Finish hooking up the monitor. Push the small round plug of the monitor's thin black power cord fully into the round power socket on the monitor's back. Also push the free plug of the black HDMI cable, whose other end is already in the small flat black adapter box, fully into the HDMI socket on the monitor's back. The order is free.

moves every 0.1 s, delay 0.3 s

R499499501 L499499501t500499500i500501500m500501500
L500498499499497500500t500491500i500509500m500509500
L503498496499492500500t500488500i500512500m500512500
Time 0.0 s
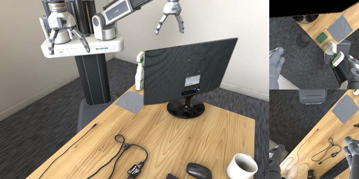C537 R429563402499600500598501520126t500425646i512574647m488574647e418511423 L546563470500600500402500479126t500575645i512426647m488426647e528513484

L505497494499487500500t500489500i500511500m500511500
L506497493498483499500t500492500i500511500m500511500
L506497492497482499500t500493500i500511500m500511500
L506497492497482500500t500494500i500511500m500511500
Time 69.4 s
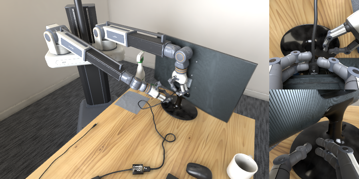C537 R553663441590543493492500400007t500486645i512512647m488509645e479628458 L559638426504600506446497584010t500514628i512488629m488484631e541579441

hold
Rm500522506
Rm500522506
Rm500523506
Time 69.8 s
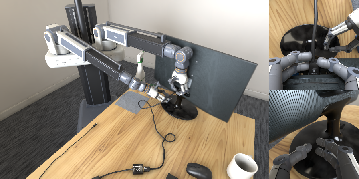C537 R552663441590544492492500400007t500486645i512512647m488510645e477628458 L559638426504600506446497584010t500514628i512488629m488484631e541579441

R501500499500500501500
R501499499501500502500
R500499497503502502500t500501500i500499500m500507502
R495498496507504500500t500508497i500494498m500487496 L502499502
R492496493511507498500t500517492i500487494m500477492
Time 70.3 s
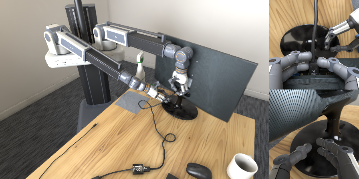C537 R551663441589544492492499400013t500486645i512512647m488521649e477627458 L559639426503600507445496584010t500514628i512488629m488485630e541579441

R493495493514510497500t500524486i500481490m500472488
R495496495515511497500t500494503i500504502m500499501
R496497496515510497500m500506503
R497498495515510497500t500490505m500506503
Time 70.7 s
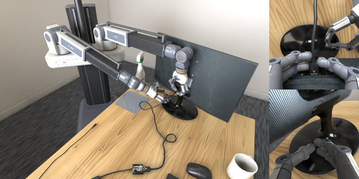C537 R550662439589545491484511402000t500497641i512505644m488508645e475626457 L559639426503600507445496584010t500514628i512488629m488485630e541579441

R497498495515511497500
R497498495516511497500
R497498496516511497500
R498498495515511497500
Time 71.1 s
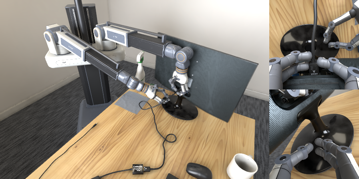C537 R548661436589543487470534411004t500489645i512510646m488510646e474626457 L559639426503600507445496584010t500514628i512488629m488485630e541579441

R499498495515510497500
R501498495515510497500
R502498495515511497500
R504499495515511497500
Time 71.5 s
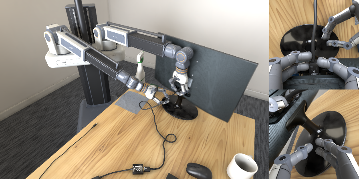C537 R547661434589543482459555427005t500488645i512511647m488510647e473625458 L559639426503600507445496584010t500514628i512488629m488485630e541579441

R504499495516511497500
R504499495516511497500
R504498496515511497500
R504498496515511497500
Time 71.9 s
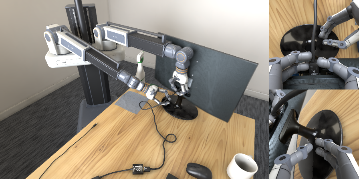C537 R549661431587544478452571449005t500488645i512511647m488510647e475625457 L559639426503600507445496584010t500514628i512488629m488485630e541579441

R504498495516511497500
R504499495516511496500
R504499495515511496500
R503500496515510497500
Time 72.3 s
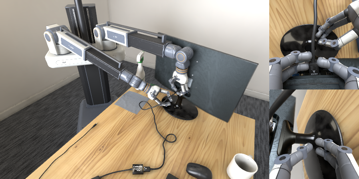C537 R551660429585545474449582475005t500488645i512511647m488510647e478624457 L559639426503600507445496584010t500514628i512488629m488485630e541579441

R501500498514509498500
R499500500511508498500
hold
R499499501502501499500
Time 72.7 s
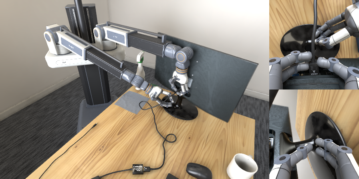C537 R552661426583548472451587502005t500488645i512511647m488510647e481624457 L559639426503600507445496584010t500514628i512488629m488485630e541579441

hold
R500499501500500500500
hold
hold
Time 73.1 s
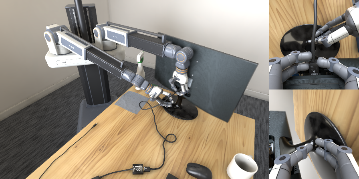C537 R552661427583548471453588512005t500488645i512511647m488510647e481623457 L559639426503600507445496584010t500514628i512488629m488485630e541579441

R499499500
R499502500
R499505500
R500506501
R500507501
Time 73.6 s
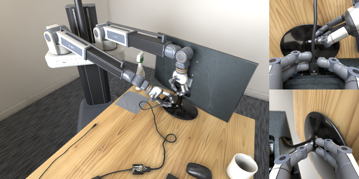C537 R552661427583548471453587512005t500488645i512511647m488510647e481623457 L559639426503600507445496584010t500514628i512488629m488485630e541579441

R500508501m500505501
R501510501m500507502
R501512501i500505502m500510504
R502513501i500508502m500514505
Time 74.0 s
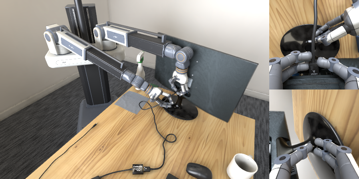C537 R552663426583548471453587512001t500488645i512508646m488505645e481625457 L559639426504600507445496584010t500514628i512488629m488484630e541579441

R502513500i500511503m500517506
R503513500i500513504m500521507
R503514500i500516506m500523508
R503515501i500518506m500526508
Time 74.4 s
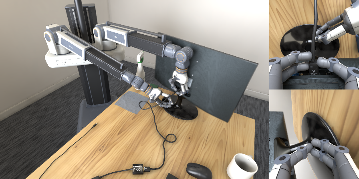C537 R551664427582548471453587512000t500488645i512502644m488499642e481626457 L559638426504600506445497584010t500514628i512488629m488484630e541579441

Ri500520506m500529508
Ri500522506m500531508
Ri500524507m500533508
Ri500525507m500536508
Ri500527507m500538508
R502517501i500527506m500539508 L504500502
R502517501i500528506m500541508 L505500503
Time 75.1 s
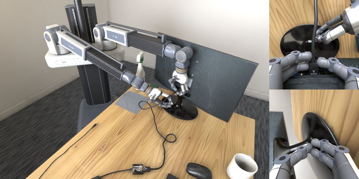C537 R551664427582549471453587512000t500488646i512502644m488499643e481626457 L559638426504600506445497584010t500514628i512488629m488484631e541579441

R502517501i500529506m500542507
R502517501i500530506m500543507 L506500504
R502517501i500530506m500544506 L507500505
Rm500544506 L508501505
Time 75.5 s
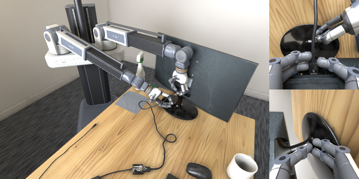C537 R552664426582548470453587512000t500488646i512505645m488502644e481626457 L559638426503600506446497584010t500514628i512488629m488484631e541579441

R501517501i500529505m500544505 L509501506
Rm500544505 L510500506
R501517501i500528504m500544504 L511500507
Rm500544504 L511501508
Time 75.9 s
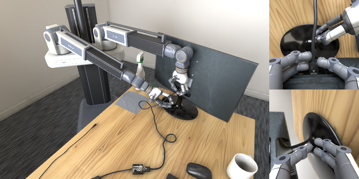C537 R552663426582548470453587512002t500488646i512509647m488506646e482625457 L559638426503600506446497584010t500514628i512488629m488484631e542579441

R500518501 L512501508
R500518501 L511501507
R500517501i500525503
Ri500524503
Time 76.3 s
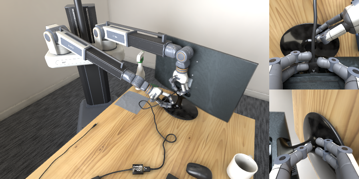C537 R552662426582548470453588512005t500488646i512512648m488509647e482625457 L560638427504600506446497584010t500514628i512488629m488484631e542579442

hold
Ri500522503
Ri500521502m500540503
Ri500520502
hold
Ri500520503 L509500505
Ri500519503m500539503 L506500504
L504501502
Ri500518504 L503501501
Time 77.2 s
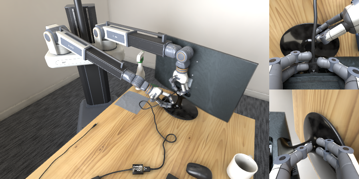C537 R552662426583548470453588512007t500488646i512513647m488511647e482625457 L560638427504600506446496584010t500514628i512488629m488484631e542579442

R500518502 L502501500
R500517502i500517504 L502500500
Rm500538503 L501500500
Ri500516503 L501500499
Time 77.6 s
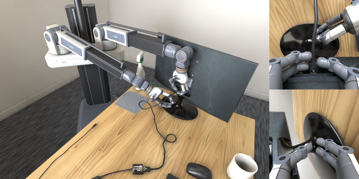C537 R552662426582548470453587512007t500488646i512513647m488511647e482625457 L560638427504600507446497584010t500514628i512488629m488484631e542579441

Ri500515503
Ri500514503
hold
Ri500513502
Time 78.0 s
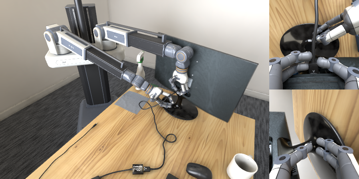C537 R552662426582548470453587512007t500488646i512513648m488511647e482624457 L560638427503600507445496584010t500514628i512489629m488484631e541579441

Rm500537503
Ri500512502 L500501499
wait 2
Ri500512503
hold
Ri500511502
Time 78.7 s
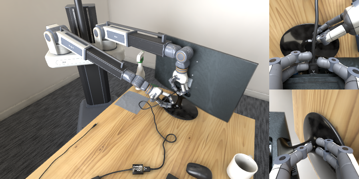C537 R552662426582548470453587512006t500488646i512512647m488510647e482625457 L560638427503600506445497584010t500514628i512489629m488484631e541579441

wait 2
Ri500511503 L499501498
Ri500510503 L498501497m500515493
Lt500492495i500505497m500510495
Lt500502500i500495500m500500499
Lt500510502i500488501m500493500
Lt500511501i500488501m500492500
Ri500509503 Lt500510501m500492500
Lt500504500m500496500
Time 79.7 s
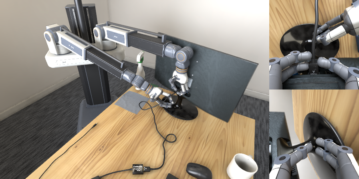C537 R552662426582548470453587512006t500488646i512512647m488510647e482625457 L559639427503600506445496584014t500516629i512487629m488483631e541579441

Ri500508502 Li500499500m500499500
Lt500499500
hold
R500515501
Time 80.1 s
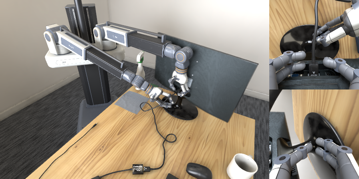C537 R552662426582548470453587512005t500488646i512512648m488510647e482625457 L559639426503600507445496584033t500526630i512476631m488475631e541579441

R500507502i500508502
R498499502
R487494507i500506501
R474490512i500498499m500531502
R464484516i500494498m500521501 L497496499
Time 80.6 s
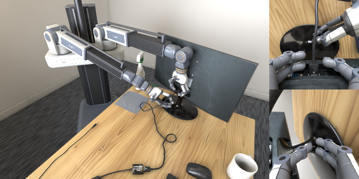C537 R552662426582549470453587512007t500488646i512513648m488511647e482624457 L559639426503600507445496584032t500525630i512476631m488476631e541579441

R459477517i500493498m500510501 L495493497
R457472516499501500500m500487500 L493487496
R457470515500502501500m500472497 L492482495
R459468513500505502500m500472496 L490476493
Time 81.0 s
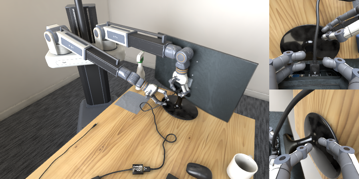C537 R543657430582549471452587512023t500488646i512516648m488540651e472619461 L559639426503600507445496584032t500525630i512476631m488476631e541579441

R460466511500508503500m500481496 L487473492t500496500i500504500m500504500
R461465510501509503500 L482479490t500495500i500505500m500505500
R461466508501509503500m500496499 L476487487500498500500m500505500
R461473498501509503500 L469490482499497500500t500498498i500502499m500503499
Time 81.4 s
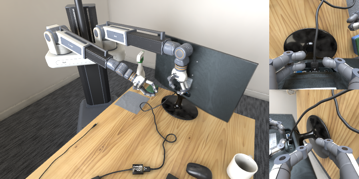C537 R525645436580550468452587513011t500488646i512511647m488520649e455608469 L556632423503600507445496584032t500525630i512476631m488476631e538573438

R460481486501508503500 L461490478499497500500t500499500i500501500m500502500
R459488475501508502500 L456493479499496500500t500498498i500504498m500504498
R460493468501508501500 L454497482499496501500t500492496i500509497m500508497
R460495466501509501500 L453501485499496501500t500499500i500501500m500502500
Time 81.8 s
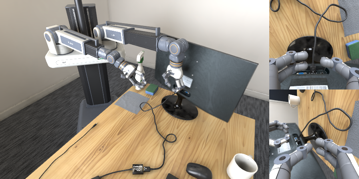C537 R508631438573554458450584521006t500488645i512511647m488511647e442594477 L546625417503600506443497582022t500520629i512481630m488481631e530567434

R460495466501509502500 L452504486499496500500t500502502i500497502m500497502
R460495466501509502500 L451505487499496500500
R460495466501509502500 L451505488499496501500
R459496469501510501500 L452505488499496501500
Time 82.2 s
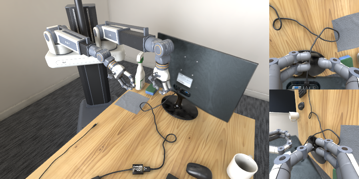C537 R491628425566556451451582529006t500488645i512511647m488511647e431590471 L527624409502600505439497579012t500515627i512486628m488486628e514566427

R457497471501510501500 L452506487499496500500
R456498472501509501500 L452509488499496500500
R455498473501509501500 L453512490499496501500
R455498473500510501500 L454515491499496501500
